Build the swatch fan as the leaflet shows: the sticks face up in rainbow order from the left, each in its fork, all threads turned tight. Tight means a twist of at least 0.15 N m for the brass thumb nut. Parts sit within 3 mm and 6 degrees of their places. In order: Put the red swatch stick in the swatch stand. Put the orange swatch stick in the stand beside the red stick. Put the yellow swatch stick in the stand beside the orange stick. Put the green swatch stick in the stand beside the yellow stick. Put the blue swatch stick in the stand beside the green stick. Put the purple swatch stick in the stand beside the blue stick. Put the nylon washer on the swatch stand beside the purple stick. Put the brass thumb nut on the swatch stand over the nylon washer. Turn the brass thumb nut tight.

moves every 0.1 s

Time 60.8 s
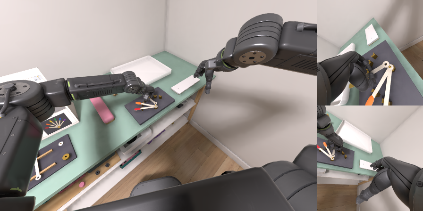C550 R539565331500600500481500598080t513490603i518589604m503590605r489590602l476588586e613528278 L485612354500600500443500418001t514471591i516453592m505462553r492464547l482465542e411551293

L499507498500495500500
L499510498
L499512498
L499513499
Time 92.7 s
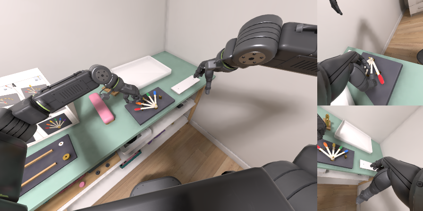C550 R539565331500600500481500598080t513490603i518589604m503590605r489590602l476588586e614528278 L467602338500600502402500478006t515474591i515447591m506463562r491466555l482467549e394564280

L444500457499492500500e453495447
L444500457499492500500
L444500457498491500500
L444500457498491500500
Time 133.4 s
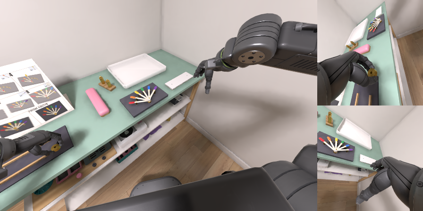C550 R539565332500600500481500598080t513490603i518589604m503590605r489590602l476588586e614528279 L402601283500600500470500405019t513477604i520446605m506446605r491465548l482466543e377549190

L539499535
L545499540501498500500
L549499544501498500500
L551499545501497500500
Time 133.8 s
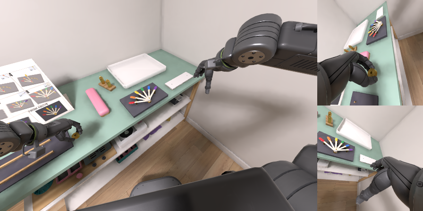C550 R539565332500600500482500598080t513490603i518589604m503590605r489590602l476588586e614528279 L414601294500600499472499404019t513477604i520446605m506446605r491465548l482466543e370551210

L552499546
L552499546501497500500e504507588
L552499546e513505586
L551498546501498501500
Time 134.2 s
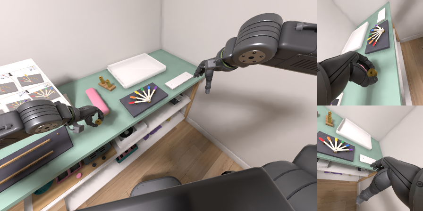C550 R539564332500600500482500598080t513490603i518589604m503590605r489590602l476588586e614528279 L433601312500600499475500403019t513477604i520446605m506446605r491465548l482466543e370554240

L551499545501498500500
L551499545501497500500
L551499545
L551499546501497500500
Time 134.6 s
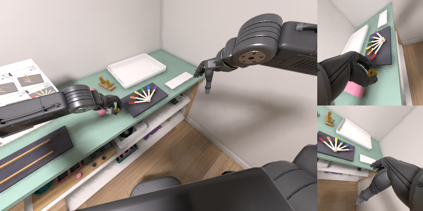C550 R539565331500600500482500598080t513490603i518589604m503590605r489590602l476588586e614528278 L450601328500600499478499402019t513477604i520446605m506446605r491465548l482466543e380556265

L551500546
L551501546501498500500e549500552
L549505545501498500500
L547509543501498500500
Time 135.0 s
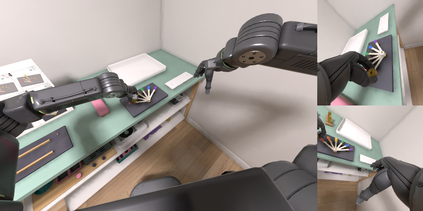C550 R539565331500600500482500598080t513490603i518589604m503590605r489590602l476588586e613528278 L468602343500600499480499402019t513477604i520446605m506446605r491465548l482466543e396556283

L543512539501498500500
L537514534501498500500
L528514526
L519514518
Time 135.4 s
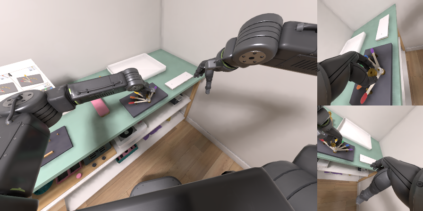C550 R539565331500600500482500598080t513490603i518589604m503590605r489590602l476588586e613528278 L481606356500600499483499402019t513477604i520446605m506446605r491465548l482466543e412559293

L509510509501499500500
hold
hold
L499500499501500500500
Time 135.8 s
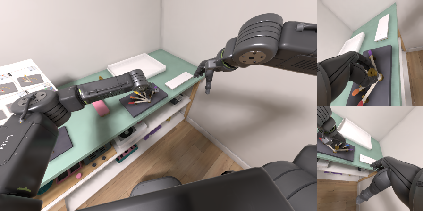C550 R539565331500600500481500598080t513490603i518589604m503590605r489590602l476588586e613528278 L484609358500600500484500401019t513477604i520446605m506446605r491465548l482466543e415561295

hold
hold
L499499499
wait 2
L497499499
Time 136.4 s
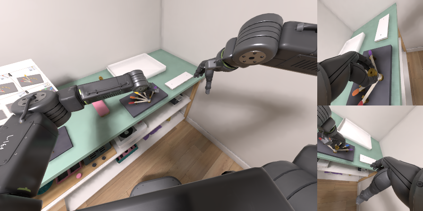C550 R539565331500600500481500598080t513490603i518589604m503590605r489590602l476588586e613528278 L484609358500600500483500401019t513477604i520446605m506446605r491465548l482466543e415561295

hold
hold
L499499498
hold
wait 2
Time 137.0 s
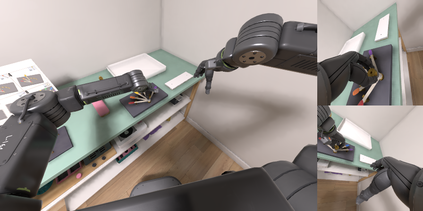C550 R539565331500600500481500598080t513490603i518589604m503590605r489590602l476588586e613528278 L483609358500600500483500401019t513477604i520446605m506446605r491465548l482466543e415561294

L499500499
L499502499
L499504499
L499506499
L499506499
